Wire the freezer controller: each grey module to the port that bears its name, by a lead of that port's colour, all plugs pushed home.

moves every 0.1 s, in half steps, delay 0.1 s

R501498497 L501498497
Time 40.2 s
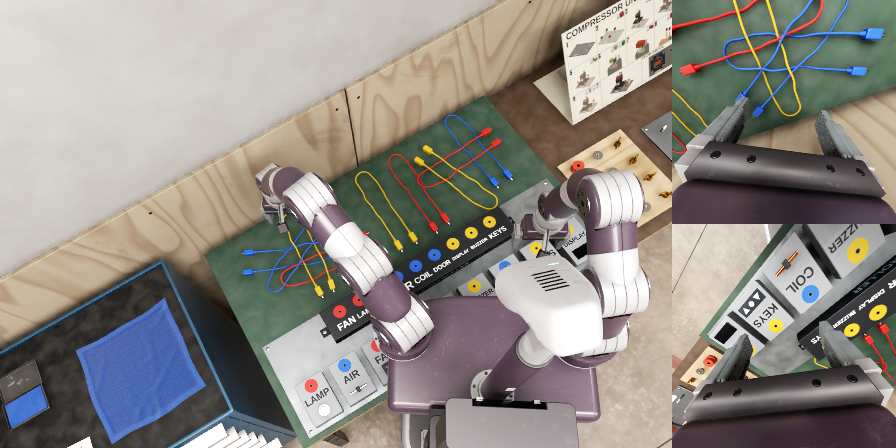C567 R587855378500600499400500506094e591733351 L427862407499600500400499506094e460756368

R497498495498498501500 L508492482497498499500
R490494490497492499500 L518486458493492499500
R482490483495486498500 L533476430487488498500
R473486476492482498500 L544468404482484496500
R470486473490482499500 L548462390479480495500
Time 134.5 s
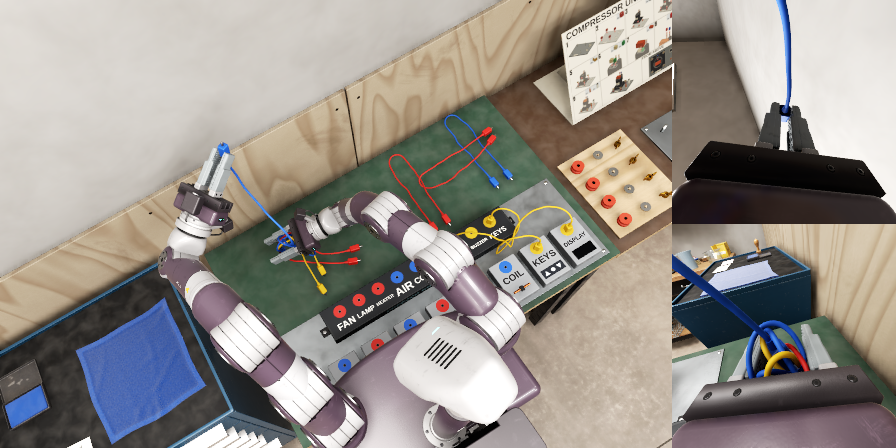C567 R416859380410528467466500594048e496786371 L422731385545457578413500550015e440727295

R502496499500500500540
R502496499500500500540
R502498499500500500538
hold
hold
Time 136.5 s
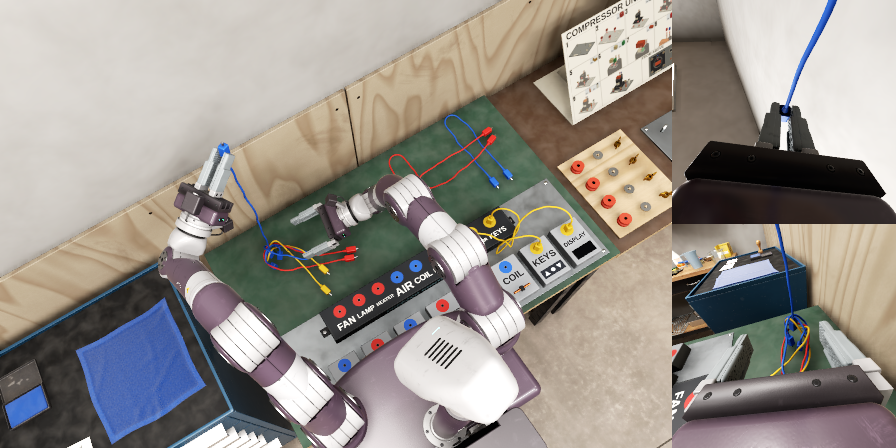C567 R436855387410528467466500594094e508780377 L422731385545457578413500550015e440727295

hold
hold
R509498500 L507510501
R515498503 L514526504
R523498508 L520540507
R527498508 L526550511
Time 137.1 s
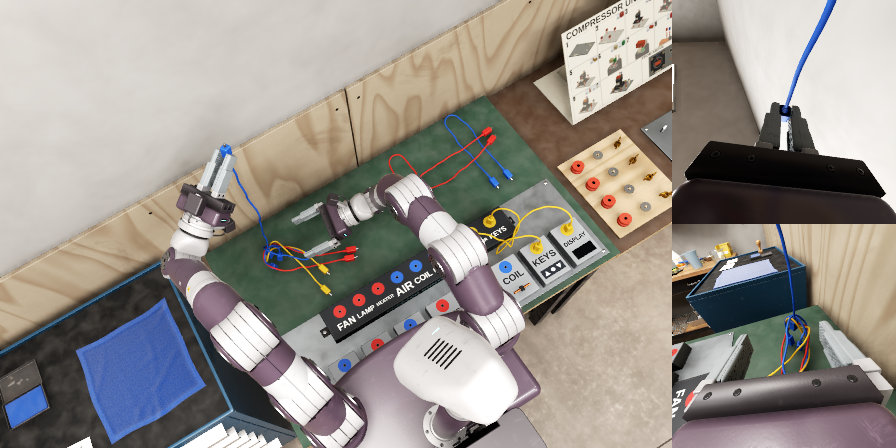C567 R438855388410528467466500594094e510780378 L423735385545457578413500550015e439728297

R527498508 L536548512
R524498507 L544540510
R521498505 L552532508
R520498503 L558528507
R518498504 L563524507
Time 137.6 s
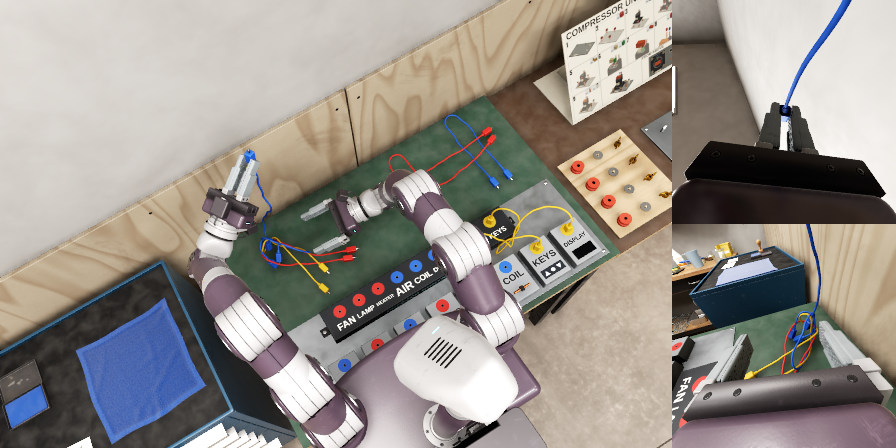C567 R443855390410528467466500594094e513780379 L432746388545457578413500550015e441729300

R518498504 L563524507
R516498505 L558524507
R514498504 L553526506
R511498503 L546530505
R510498501 L539532504
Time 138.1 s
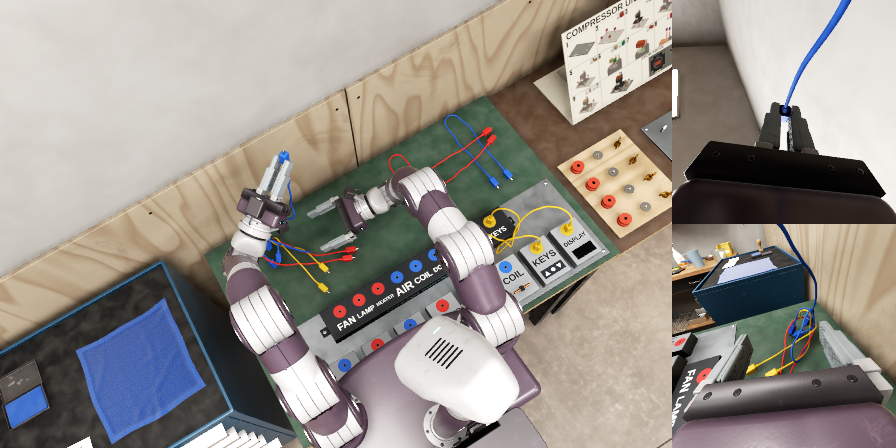C567 R448855392410528467466500594094e516779381 L449753391545457578413500550015e446730304

R507498501 L534532504
R506498499 L533530503
R506498499 L533532503498500501500
R507498501 L530530502
L523522501
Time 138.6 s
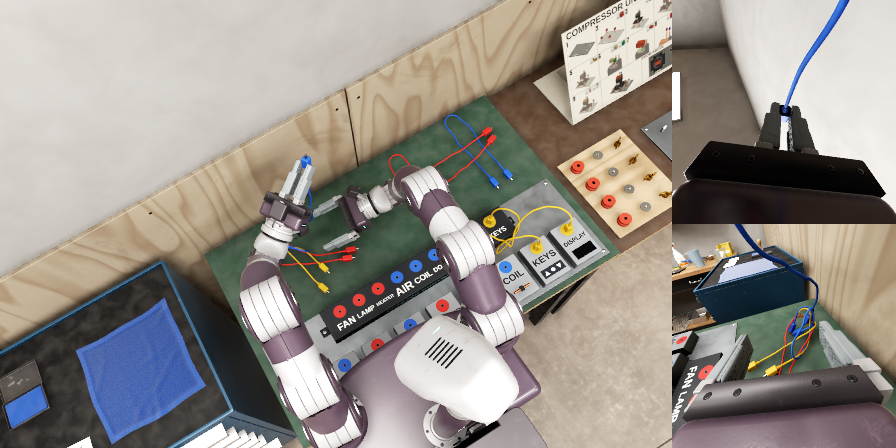C567 R449855392410528467466500594094e517779381 L457761393545457578413500550015e448732308

R504498498 L516514500
L508506498
hold
hold
hold
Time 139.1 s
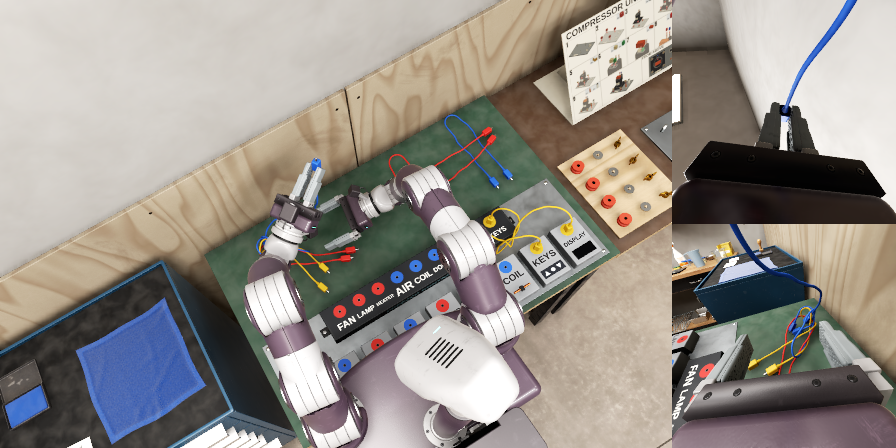C567 R450855393410528467466500594094e517779381 L460765393545458579413500550015e449734311

hold
hold
hold
R499498498 L498498496
hold
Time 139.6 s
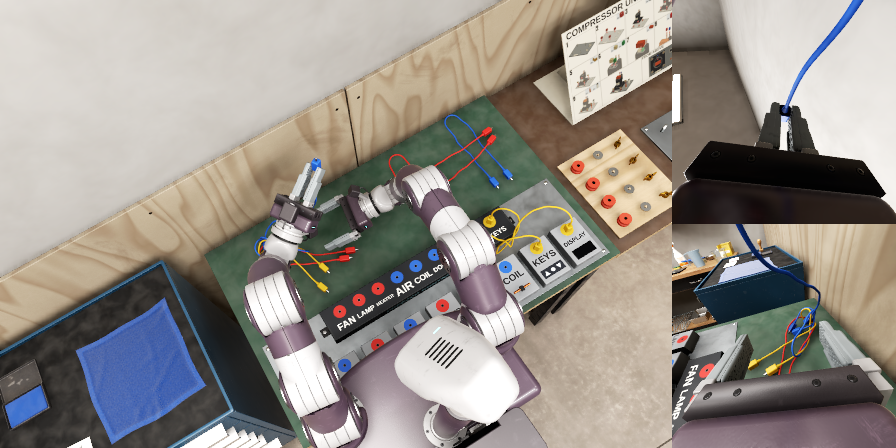C567 R450855393410528467466500594094e517779381 L460765393545458579413500550015e449734311

hold
hold
R495500498501502497460 L479494495
R488500499502502495460 L457488491
R481502499502504492460 L433482489
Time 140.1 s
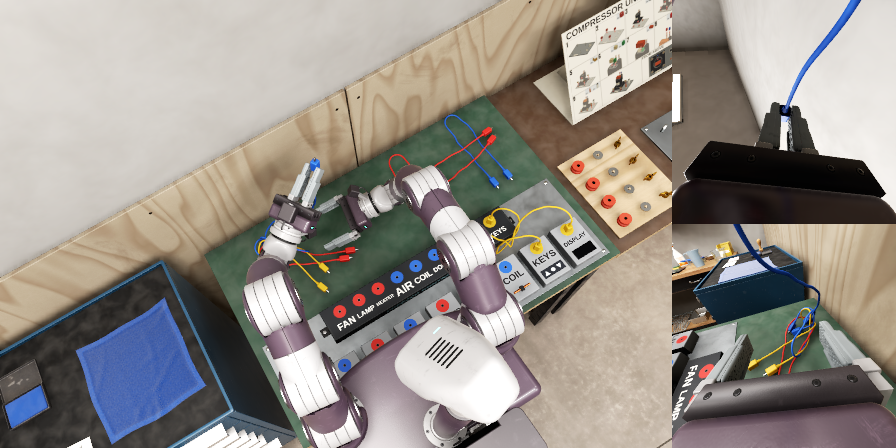C567 R449856393410528467466500594083e517779381 L459765393545458579413500550015e448734310

R475502500503504489460 L416480488
R473502501503506489460 L409478488
R474502503503506489486 L409476488
R471506502502506487500 L412478488
R465512503503508485500 L415480489
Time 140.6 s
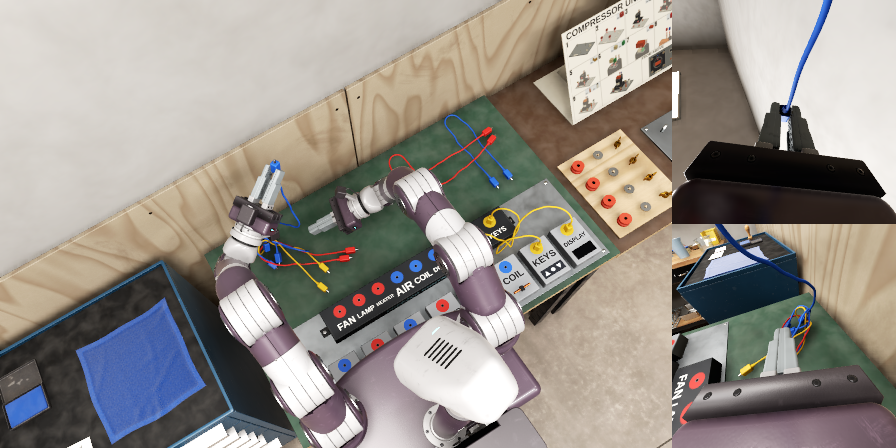C567 R442857393412538472470501595000e512776378 L435760390546458578414500550015e436735306

R450522504506510478500 L417482490
R438534506508514473500 L421484493502498499500
R431538507506516469500 L425488495
R430542506506516469500 L426490494
R431540507508514468500 L429488495
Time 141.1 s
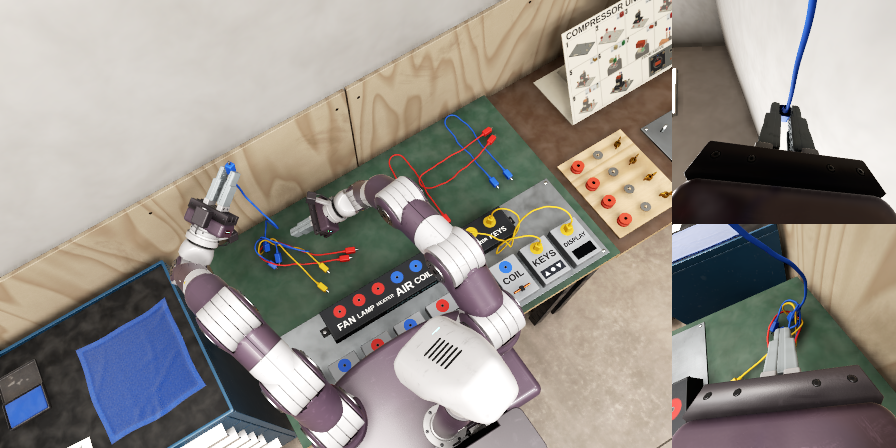C567 R427865395420558483481502598000e500777372 L413756389545458578413500550015e426740306

R436538507509514470500 L434490495
R449528507507512476500 L448490496
R468518504505510484500 L467494497
R486508503 L487494498
hold
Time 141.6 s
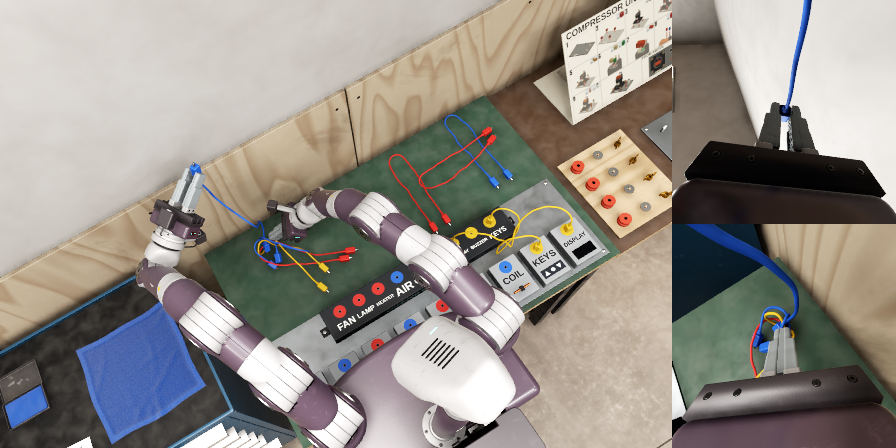C567 R413873397433574494491500600000e490782368 L398755388545458579413500550015e419744306

hold
hold
hold
hold
hold
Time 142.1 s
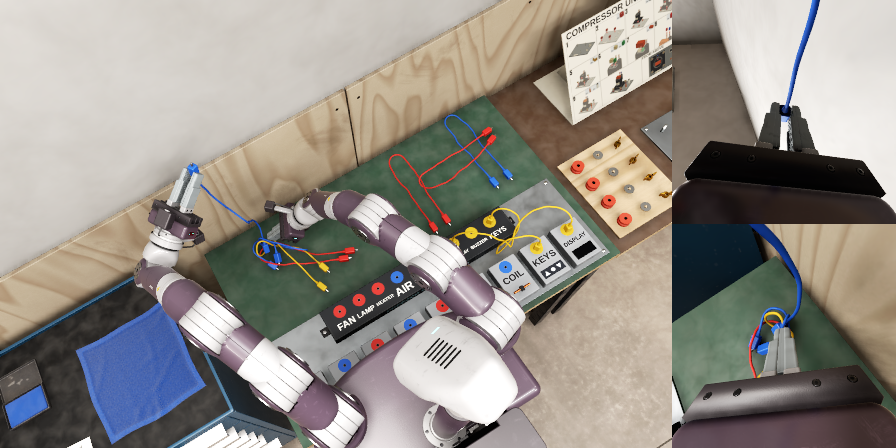C567 R413874397433574494491500600000e490782368 L399754388545458579413500550015e419744306

L506498499
R506498499 L507498501
L507498501
hold
R504498498
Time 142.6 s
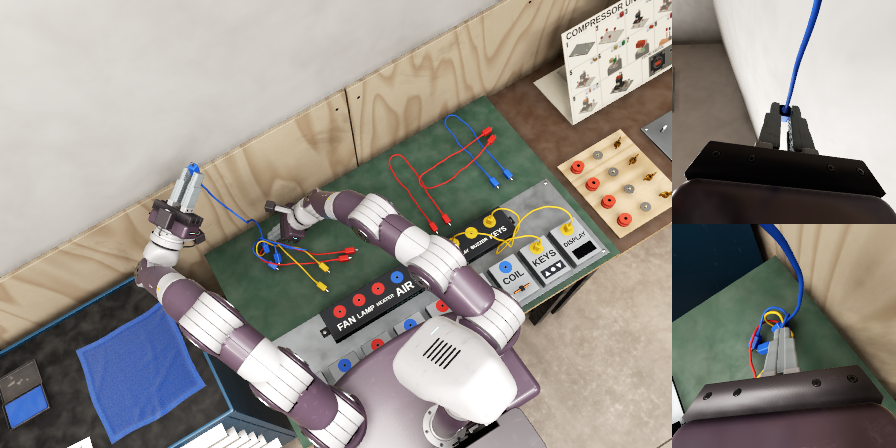C567 R413874397433574494491500600000e490782368 L399754388545458579413500550015e420744306

hold
R504500498
R501508497
R499518498
R497526499
R497530499
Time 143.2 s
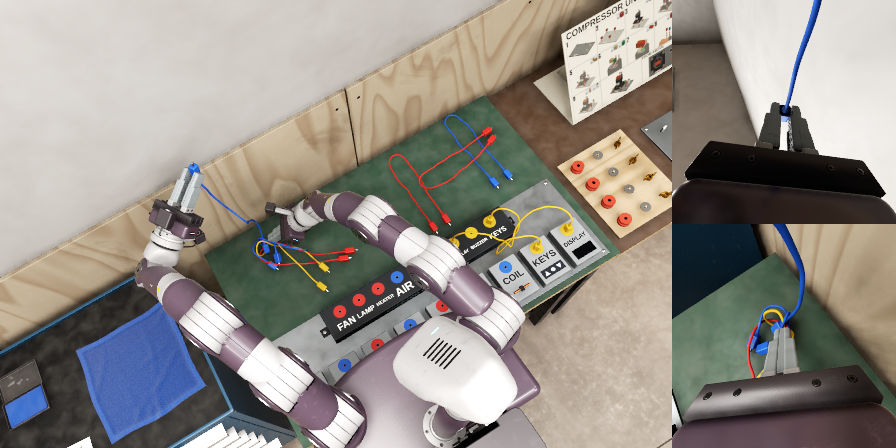C567 R413877397434574494491500600000e490784368 L399754388545458579413500550015e420744306

R499532498
R500530500
R502528499
R504526498
R504520498
